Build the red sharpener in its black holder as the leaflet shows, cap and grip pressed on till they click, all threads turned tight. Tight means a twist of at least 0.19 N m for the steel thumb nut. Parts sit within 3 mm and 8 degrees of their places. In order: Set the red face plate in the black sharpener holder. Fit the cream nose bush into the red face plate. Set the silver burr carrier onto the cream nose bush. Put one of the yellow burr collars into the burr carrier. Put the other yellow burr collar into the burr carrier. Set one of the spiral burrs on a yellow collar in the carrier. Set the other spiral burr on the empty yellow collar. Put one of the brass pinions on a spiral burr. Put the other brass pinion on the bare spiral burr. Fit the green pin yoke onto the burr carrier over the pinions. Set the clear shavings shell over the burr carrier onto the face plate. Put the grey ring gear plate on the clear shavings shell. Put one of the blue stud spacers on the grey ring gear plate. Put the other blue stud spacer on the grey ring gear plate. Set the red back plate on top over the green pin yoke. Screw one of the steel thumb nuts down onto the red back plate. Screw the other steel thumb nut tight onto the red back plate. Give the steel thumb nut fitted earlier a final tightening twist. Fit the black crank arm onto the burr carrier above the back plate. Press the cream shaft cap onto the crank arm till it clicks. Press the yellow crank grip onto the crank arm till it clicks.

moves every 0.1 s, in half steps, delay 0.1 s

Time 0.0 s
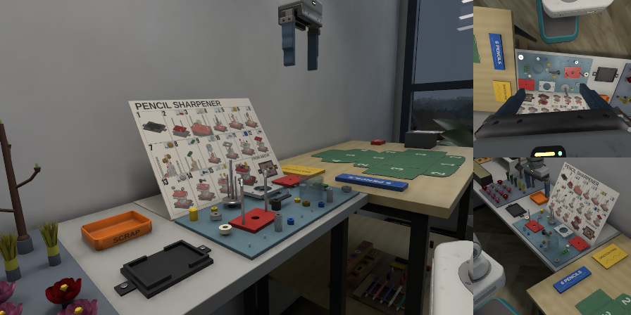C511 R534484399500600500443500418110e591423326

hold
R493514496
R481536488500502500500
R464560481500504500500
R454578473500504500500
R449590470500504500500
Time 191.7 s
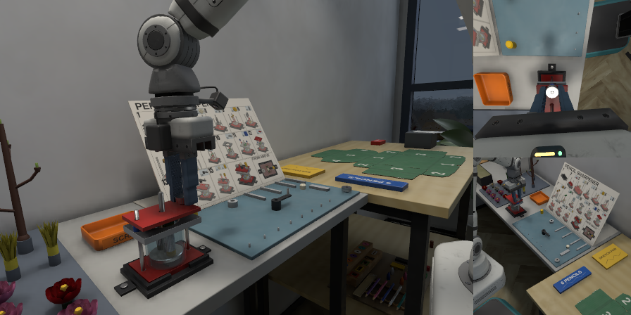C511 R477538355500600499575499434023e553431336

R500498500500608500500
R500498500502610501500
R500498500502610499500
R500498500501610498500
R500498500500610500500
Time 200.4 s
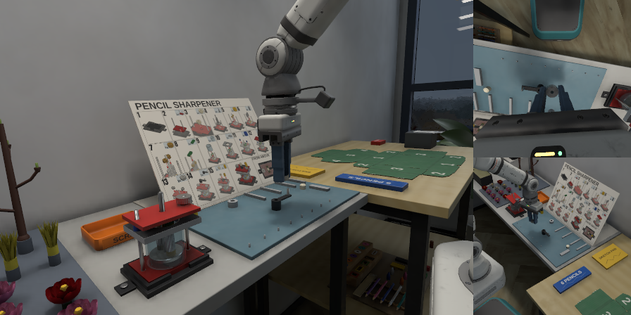C511 R519539385500600501453501412024e576425339

R417480431499460502500
R416480433499460502500
R416478433498460501500
R416480433498460499500
R414480432500460500500
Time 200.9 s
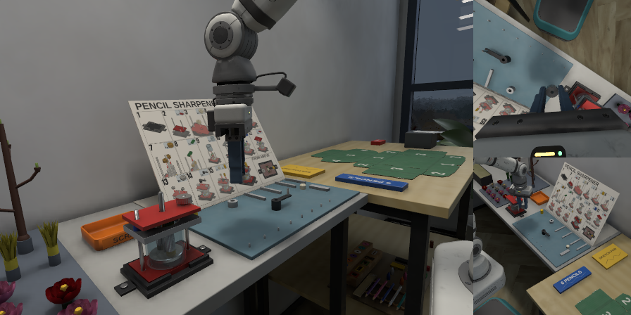C511 R497533367499600500488500401024e569426336

R416480433499460502500
R420480434498456501500
R423482437498456501500
R438490450499460502500
R455496463499468502500
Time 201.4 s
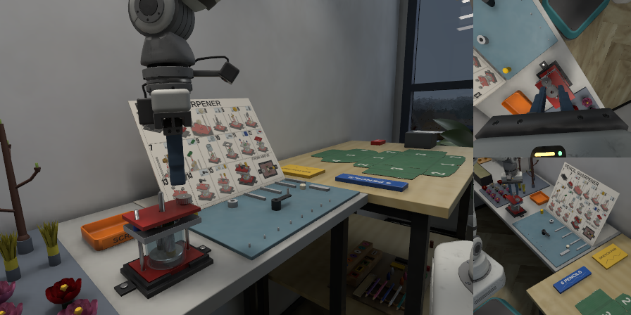C511 R474528350500600500527500404024e556429333

R463504470500482500500
R465514471500494500500
R473524477
R487528488
R495518496
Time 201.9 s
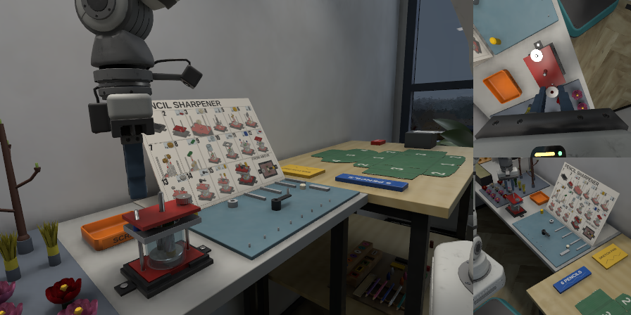C511 R464531341499600500542500409024e547433332

hold
hold
hold
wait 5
R502506501
R502510501
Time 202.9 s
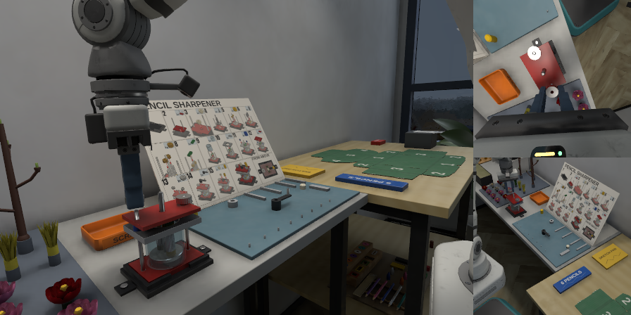C511 R463533341499600500542500409024e546433332

R500512500
R500512500
R500514500
R500514500
hold
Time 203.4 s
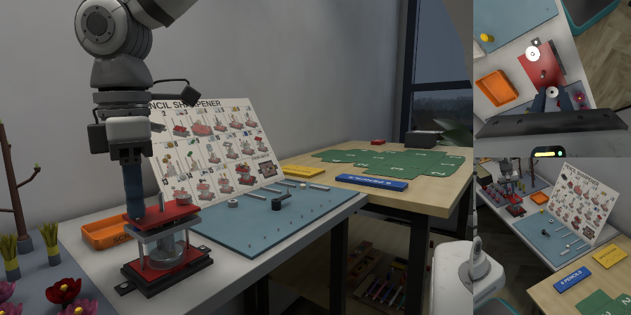C511 R463537341499600500542500409024e545434332

hold
hold
R500500500500542500500
R500500500500586500500
R500500500500602500500
R500500500500604500500
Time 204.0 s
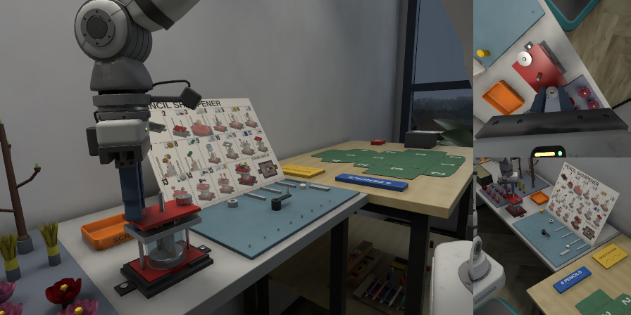C511 R463537341499600500512500401024e544434332

R500500500500604500500
R500500500498604499500
R500500500500604500500
R500500500500604500500
R500500500500604500500
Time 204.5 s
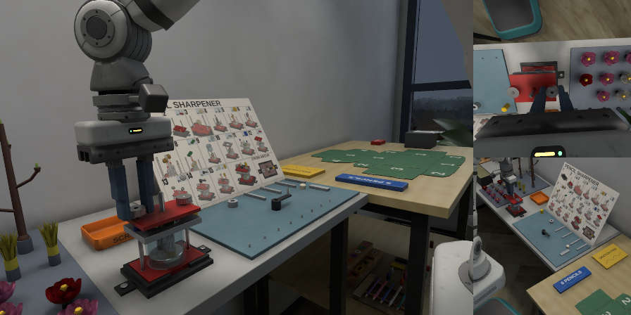C511 R463537341499600500426500433024e544434332

R500500500500604500500
R501500498500604500500
R501500498500604500500
R500500500500604500500
R500500500500604500500
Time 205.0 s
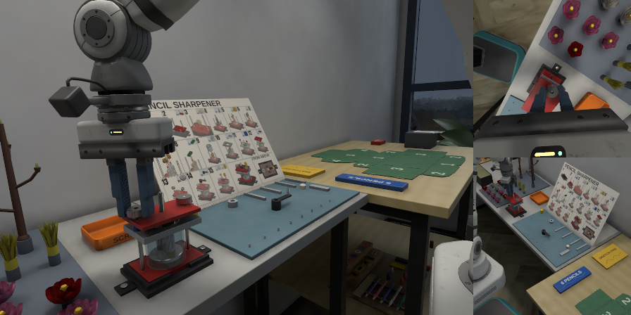C511 R463537341500600500403500523024e544434332

R500500500500606500500
R500500500500606500500
R500500500500604500500
R500500500500596500510
R500500500500562500507
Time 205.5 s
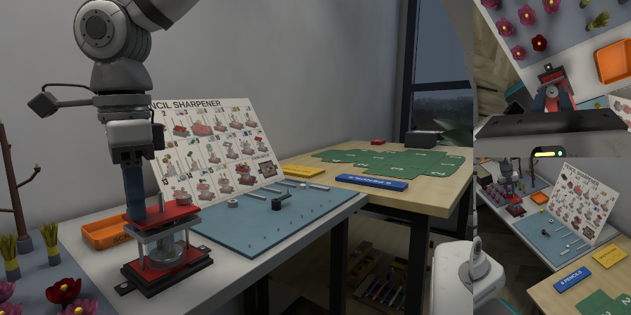C511 R463537341500600500464500593024e544434332

hold
hold
hold
hold
hold
R500498500500456500500
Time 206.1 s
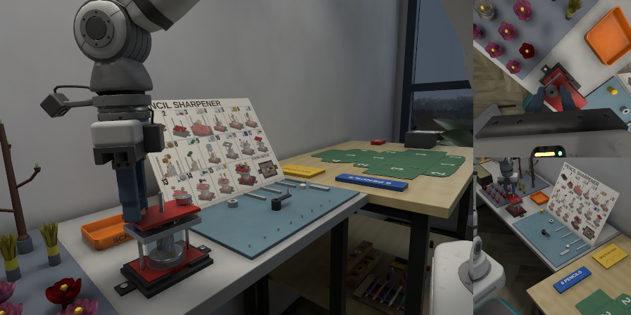C511 R463537341500600500490500600031e544434332

R498498499500414500500
R498500499500396500500
R500500500500396500500
R500500500500394500500
R500498500500394500500
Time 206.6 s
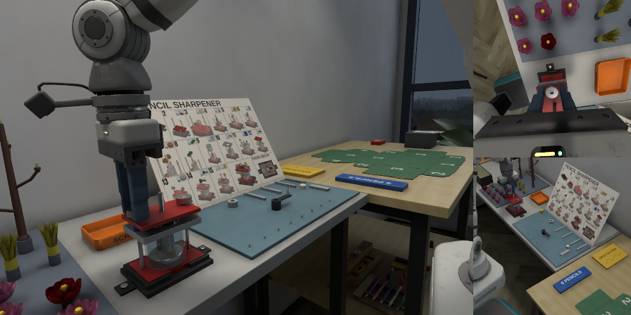C511 R463537341500600500429500570031e544435332

R500500500500396500500
R500500500500396500500
R500500500500394500500
R500500500500394500500
R500500500500396500500
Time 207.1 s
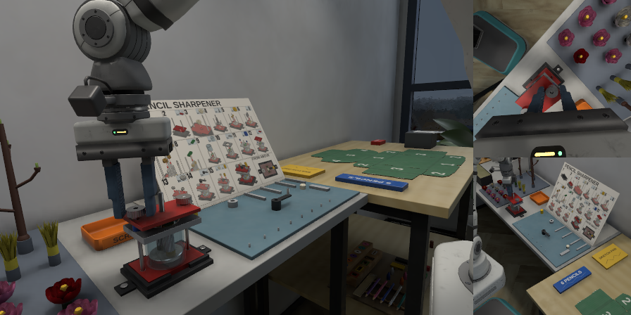C511 R463537341499600500402499480031e544434332

R500498500500396500500
R500498500500394500500
R501500498500394500500
R501500498500394500500
R500500500500394500500
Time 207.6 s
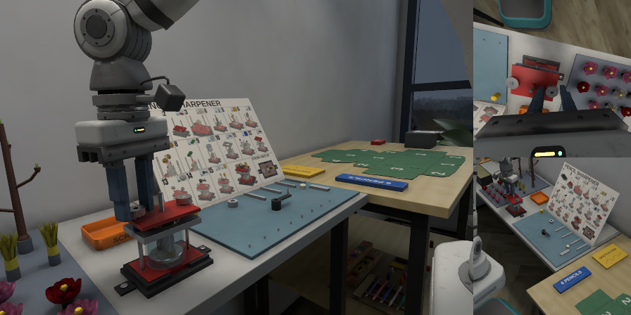C511 R463537341499600500462500408031e544434332

R500500500500396500500
R500500500500396500500
R500500500500394500500
R502500501500394500500
R502500501500396500500
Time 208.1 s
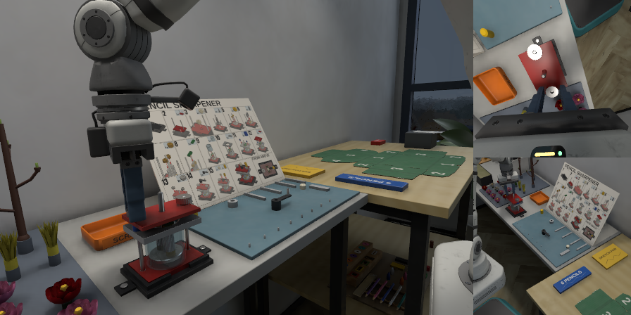C511 R463537341499600499555500417031e544434332

R500498500500396500500
R500498500500394500500
R500500500500394500500
R500500500499394502500
R500500500499402502500
